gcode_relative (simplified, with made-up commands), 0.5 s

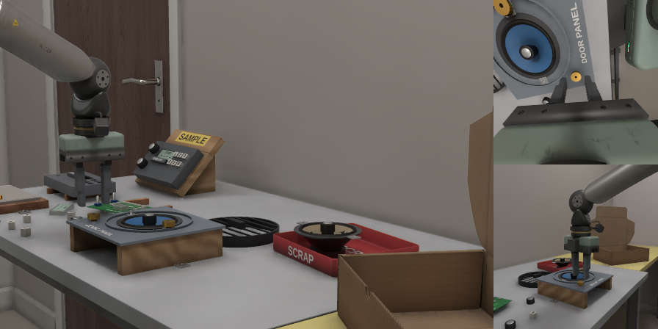R 357 99 101, 0 0 -100, -99 16 0, 35. Camera -320 -1270 408, 60 79 -16, 80 -60 0

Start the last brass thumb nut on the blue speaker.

G91 G1 X0.1 Y0.1 Z-1.5
